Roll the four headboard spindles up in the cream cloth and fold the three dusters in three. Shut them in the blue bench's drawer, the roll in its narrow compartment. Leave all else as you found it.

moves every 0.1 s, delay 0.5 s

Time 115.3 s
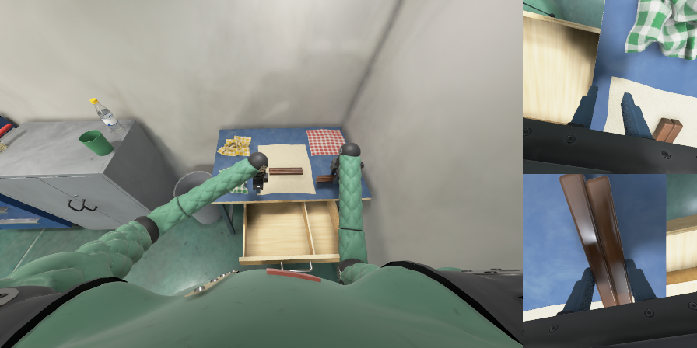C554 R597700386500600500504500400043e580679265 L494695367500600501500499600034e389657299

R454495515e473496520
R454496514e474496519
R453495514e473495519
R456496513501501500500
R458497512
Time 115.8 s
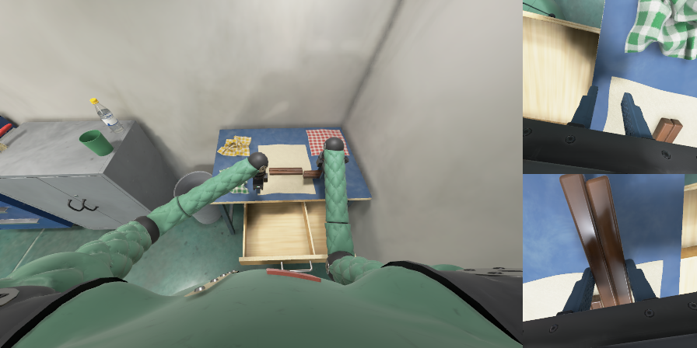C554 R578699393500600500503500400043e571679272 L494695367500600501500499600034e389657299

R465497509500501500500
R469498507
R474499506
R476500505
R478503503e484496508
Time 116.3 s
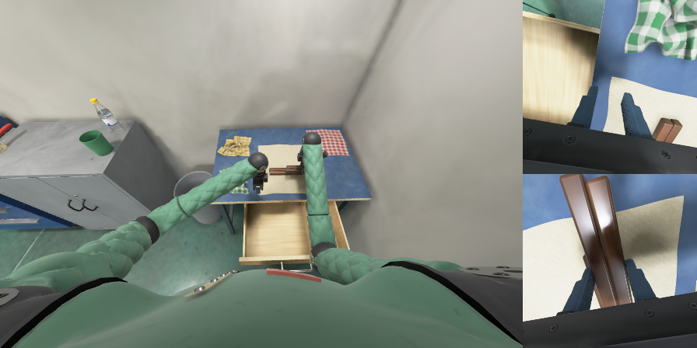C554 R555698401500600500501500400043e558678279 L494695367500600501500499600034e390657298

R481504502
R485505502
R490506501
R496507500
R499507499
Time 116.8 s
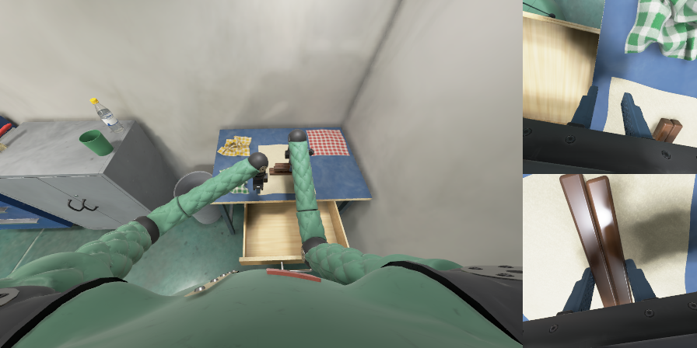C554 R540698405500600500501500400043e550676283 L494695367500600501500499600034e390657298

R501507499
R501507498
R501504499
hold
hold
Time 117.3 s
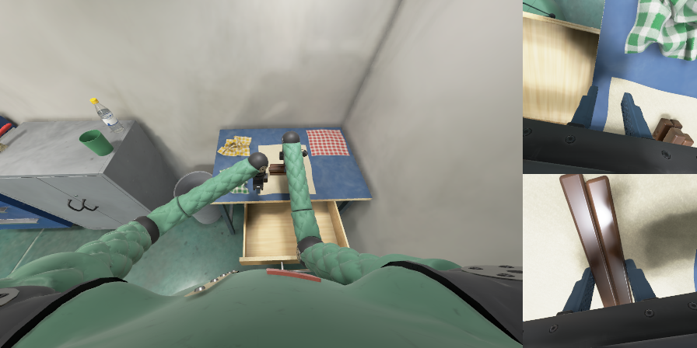C554 R534702407500600500501500400043e545675284 L494695367500600501500499600034e390657298

hold
hold
hold
R502498499
hold
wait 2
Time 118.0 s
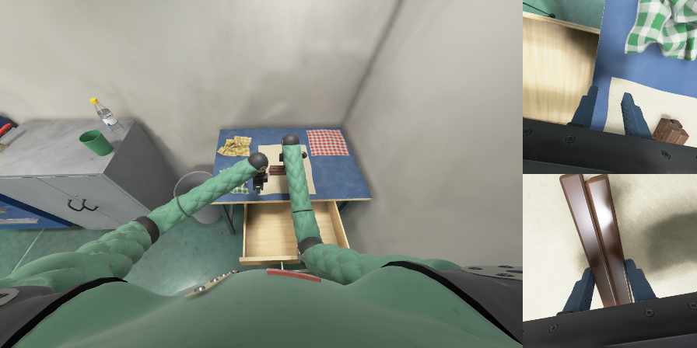C554 R534705407500600500501500400043e546676283 L494695367500600501500499600034e390657298

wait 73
R501499499500500500517
hold
hold
R500498499
R500498499
R501490499
R501481499
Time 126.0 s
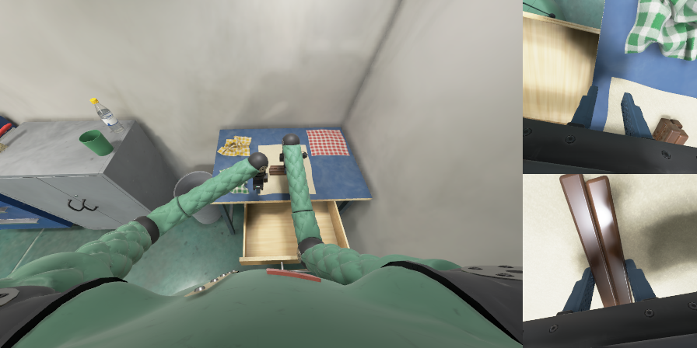C554 R534705407500600500501500400043e546676283 L494695367500600501500499600034e390657298

R502477499
R503478498500500500495
R508485494e500499504 L502499500
R513494489500500500494 L503500502
R522500481500500500494 L505502505
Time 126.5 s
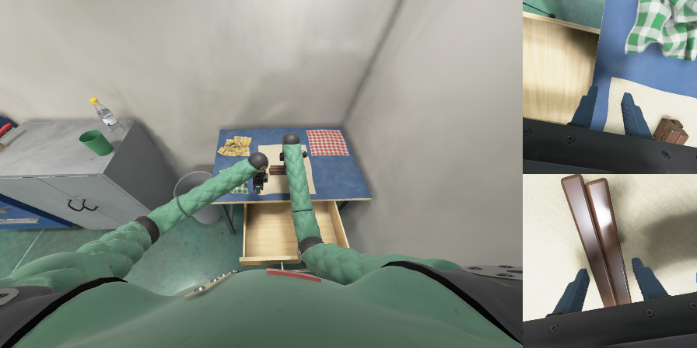C554 R534702407500600500501500400060e546676283 L494695367500600501500499600034e390657298

R529503474500500500494 L507503507
R535503468500500500495 L509505508
R539504464500500500494 L510506509
R537505464500500500495e518508471 L509507509
R535506466500500500494e515506472 L508508508
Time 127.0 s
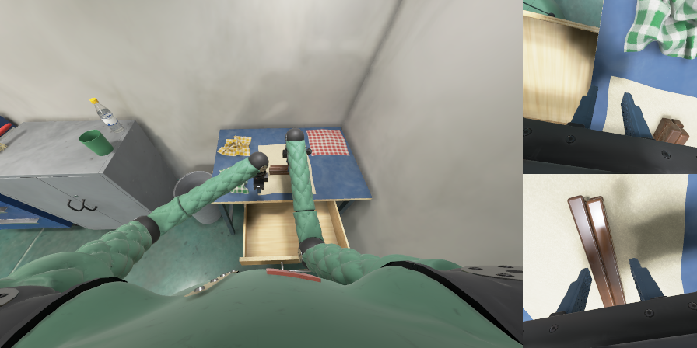C554 R538695403500600500501500400050e547676283 L495695368500600501500499600034e391657299

R528507471 L505509506
R522507477 L503509504
R515511483 L501511502
R511516487 L500514500
R507518492 L500515499
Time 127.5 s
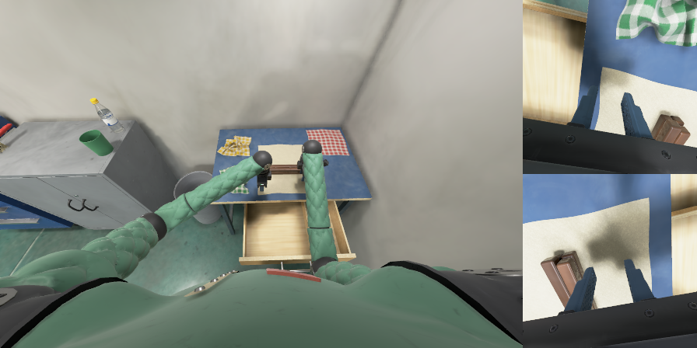C554 R556698386500600500501500400036e557681267 L499699373500600500500500600034e395657302

R505518494 L500515499
R502512497 L500511499
R500507498 L499507499
R500505499e496500504 L499504499
R500504499 L500503499
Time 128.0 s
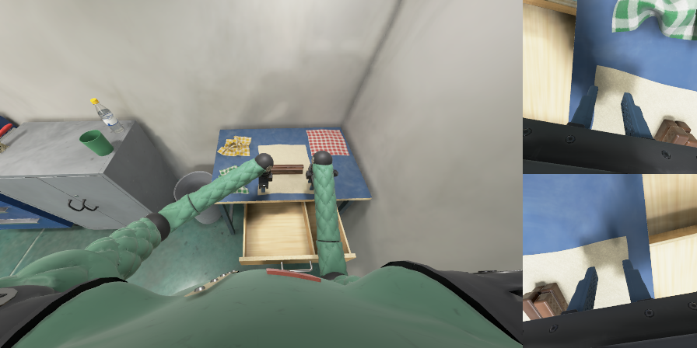C554 R566705377500600500501500400036e563683255 L500706375499600500500500600034e397658302

R499502499 L500502499
L500501499
hold
R500499499
hold
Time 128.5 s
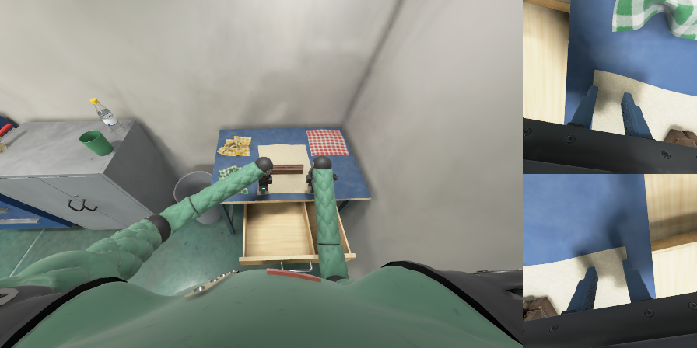C554 R567711376500600500501500400036e563683252 L500711375500600500500499600034e398659301

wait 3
R499499499
hold
R499499499
hold
hold
R499500499 L499500499
R499501499 L499501499
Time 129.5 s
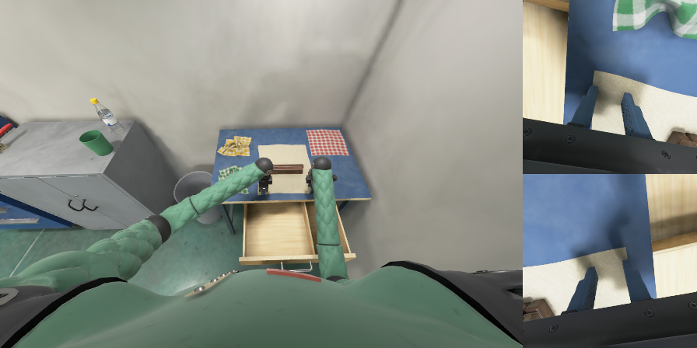C554 R567712376500600500501500400036e563684252 L500712375500600501500499600034e398660301

L500501499
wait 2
R500500501500500500495 L500500501500500500497
R500500503 L499500502500500500493
R500500504500500500493 L499500503
R499500503500500500493 L499500503501500500495
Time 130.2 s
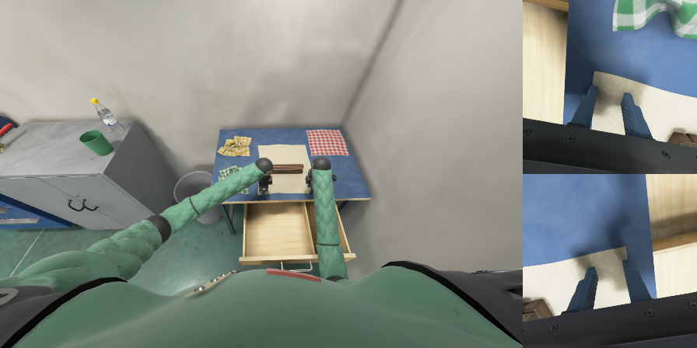C554 R567712376500600500501500400036e563684252 L500712375500600501500499600034e398660301

R499500503 L500500503
R500500503500500500493 L499500503500500500495
R500500503 L499500502
R500500502500500500496 L499500502500500500496
R500500502 L500500502
R500500501500500500496 L500500501500500500496
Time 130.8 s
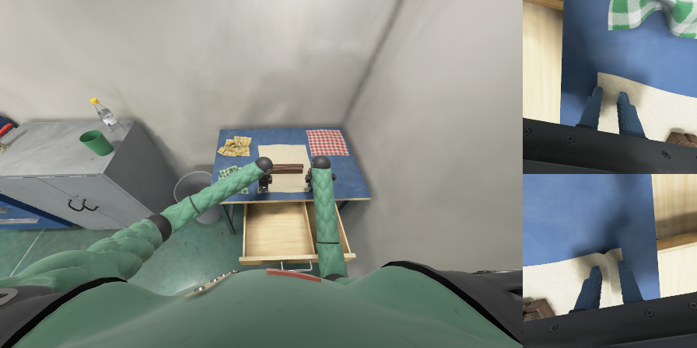C554 R567712377500600500501500400024e563683254 L500712376500600501500499600022e399659302

R500500501 L499500501
L499500500501500500497
R500500500 L499500500
L500500499500500500507
R500500500501500500497 L500500499500500500504
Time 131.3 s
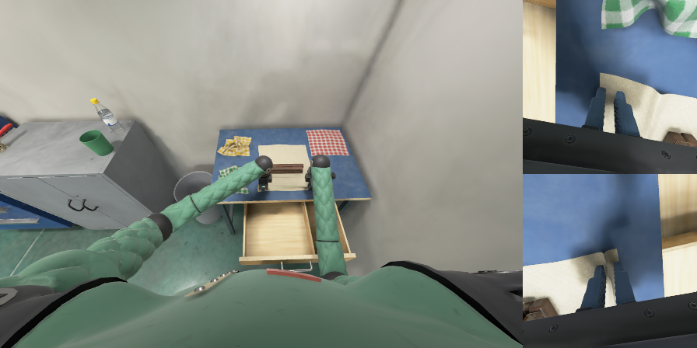C554 R567712379500600500501500400013e563683255 L500712378500600500500500600014e399659303

hold
R500500499500500500505 L499500499
hold
hold
R500500499500500500497 L499500499500500500497
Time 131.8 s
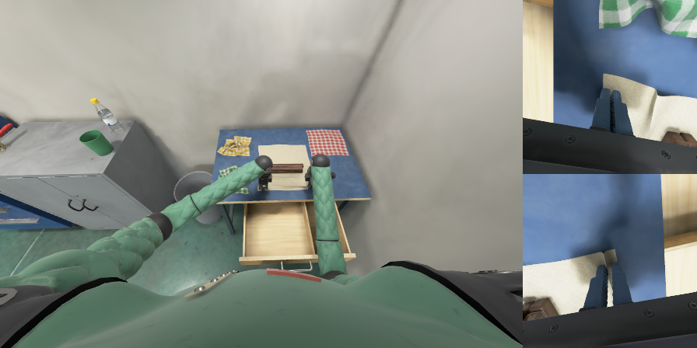C554 R567712380500600500501500400008e563683256 L500712379500600501500499600003e399659303

hold
hold
hold
hold
hold
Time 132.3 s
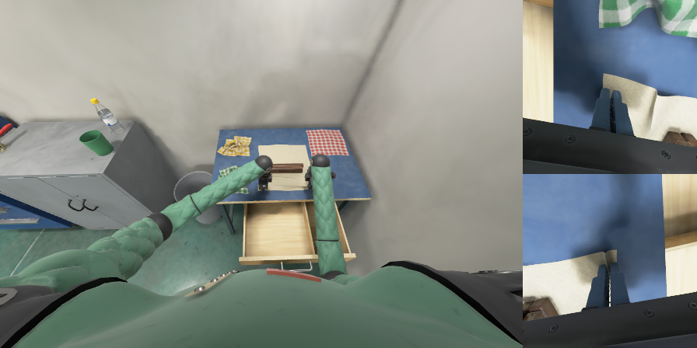C554 R567712380500600500501500400004e563683256 L500712379500600501500499600003e399659303

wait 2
L500500498500500500510
L500500496500500500515
L500500495
L499500495500500500508
L499500495
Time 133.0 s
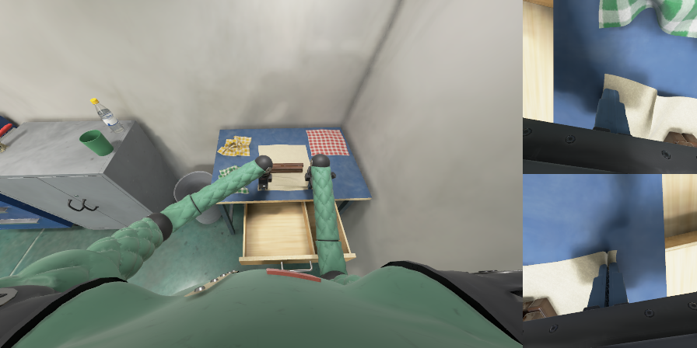C554 R567712380500600500501500400002e563683256 L500712379500600501500499600000e399659303

L499500495500500500508
L500500495
L500500495500500501507
L500500495
L500500496
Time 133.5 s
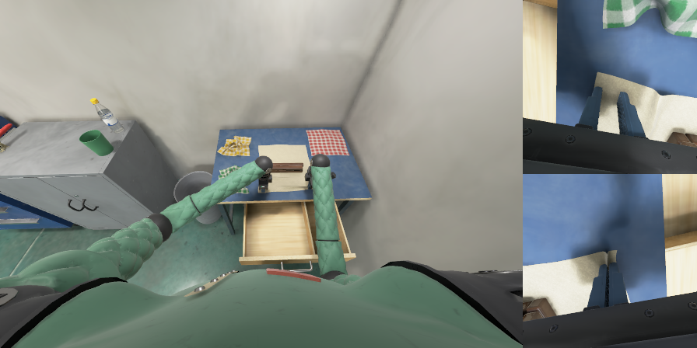C554 R567712380500600500501500400002e563683256 L500712377500600500500500600023e399659302

hold
L499500497
hold
hold
L500500499
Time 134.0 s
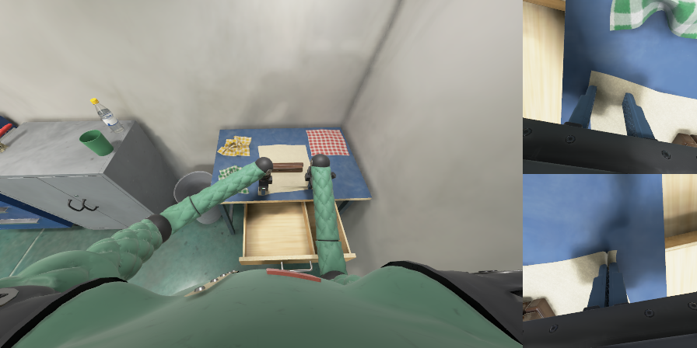C554 R567712380500600500501500400002e563683256 L500712376499600500500500600037e399660301

hold
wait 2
L500501499
L500501499499500500495
hold
hold
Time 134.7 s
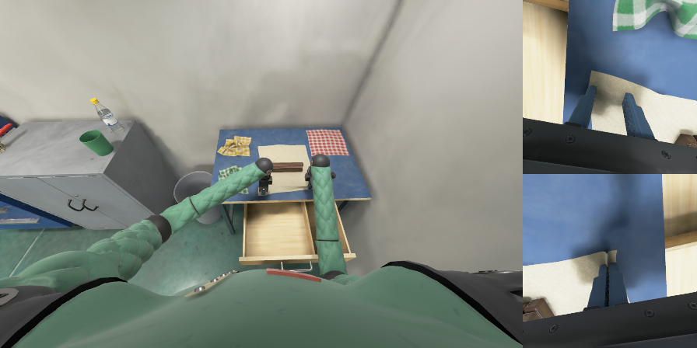C554 R567712380500600500501500400002e563683256 L500712375499600500500500600038e398660301

hold
L499501499500500500495
L499501500
L499501501500500500495
L499501502
L499501502500500500496
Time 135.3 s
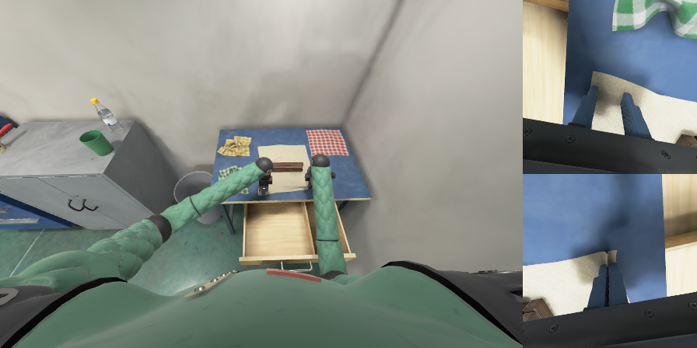C554 R567712380500600500501500400002e563683256 L500712375499600500500500600033e399660301

L499501503
L499501503500500500495
L499501502
L499501502500500500496
L499501502
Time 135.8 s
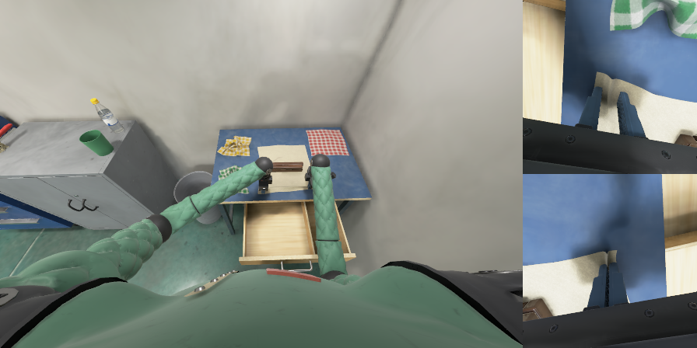C554 R567712380500600500501500400002e563683256 L500712376500600500500500600019e399659302

L500501502500500500497
hold
L499501499500500500506
L499501499500500500503
hold
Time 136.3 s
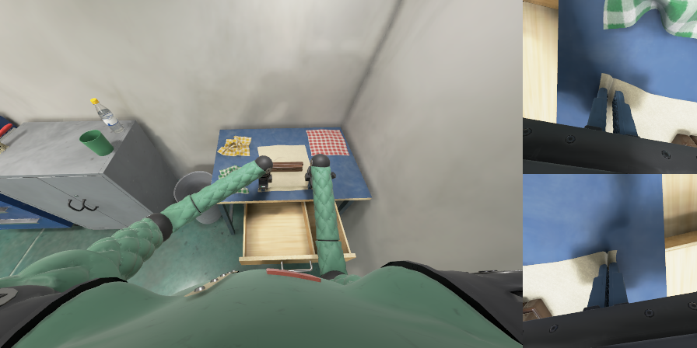C554 R567712380500600500501500400002e563683256 L500712378500600500500500600010e399659303

L499501500
hold
L499501499500500500497
hold
hold
